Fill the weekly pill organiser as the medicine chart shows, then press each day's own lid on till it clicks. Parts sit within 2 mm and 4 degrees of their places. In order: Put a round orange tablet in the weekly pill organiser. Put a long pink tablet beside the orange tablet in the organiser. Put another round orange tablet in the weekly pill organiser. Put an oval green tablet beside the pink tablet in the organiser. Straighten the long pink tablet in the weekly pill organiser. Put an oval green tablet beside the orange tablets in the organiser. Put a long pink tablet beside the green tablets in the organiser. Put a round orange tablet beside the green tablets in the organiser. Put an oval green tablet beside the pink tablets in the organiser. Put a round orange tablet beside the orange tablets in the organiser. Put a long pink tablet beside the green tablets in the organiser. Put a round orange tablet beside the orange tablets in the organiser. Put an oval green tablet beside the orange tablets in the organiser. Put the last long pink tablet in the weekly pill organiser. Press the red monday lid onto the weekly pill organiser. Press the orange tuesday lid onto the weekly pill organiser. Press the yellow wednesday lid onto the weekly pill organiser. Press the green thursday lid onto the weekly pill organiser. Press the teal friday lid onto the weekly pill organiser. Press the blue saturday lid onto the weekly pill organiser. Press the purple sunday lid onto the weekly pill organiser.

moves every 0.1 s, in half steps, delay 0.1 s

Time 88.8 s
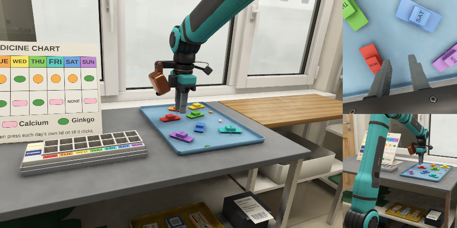C519 R514566456499600499538500407028

R619498631
R617500630
R610504623
R596512608
R575522585
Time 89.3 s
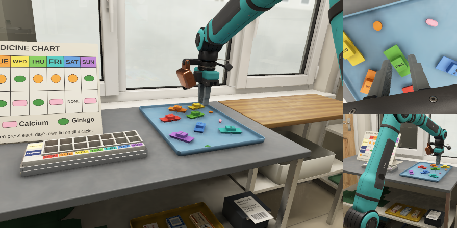C519 R536567481499600499538500407028

R552532558
R530532532
R514524514
hold
hold
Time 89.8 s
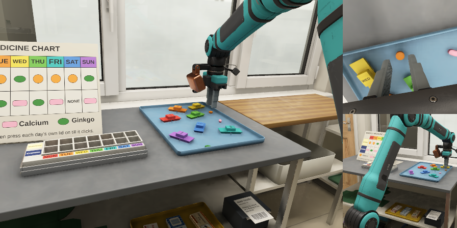C519 R543572488500600500538500407028

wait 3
R499496497
R497496497
hold
R497496497
hold
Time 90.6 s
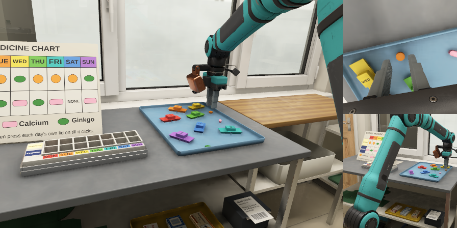C519 R542573488500600500538500407028

hold
R499514497
R499532497
R499538497
R499530497
hold
R500504496500500500483
